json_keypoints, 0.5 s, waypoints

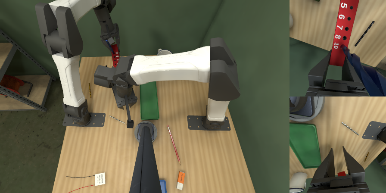R 105 90 70, 12 17 -98, -38 92 11, 30. L 401 171 109, -7 -13 -99, -20 97 -11, 36. Camera -99 2 623, 42 1 -91, 3 -100 0
{"right": {"points": [89.7, 69.2, 187.1, 114.0, 67.2, 67.1, 95.2, 112.6, 72.7]}, "left": {"points": [409.6, 186.2, 227.6, 395.2, 197.9, 105.8, 406.3, 143.5, 112.1]}}

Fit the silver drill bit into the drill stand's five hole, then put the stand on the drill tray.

{"right": {"points": [32.1, 93.6, 174.6, 74.3, 92.9, 59.6, 40.3, 128.8, 57.6]}, "left": {"points": [439.9, 206.2, 221.5, 423.9, 188.6, 101.7, 454.6, 155.8, 111.2]}}
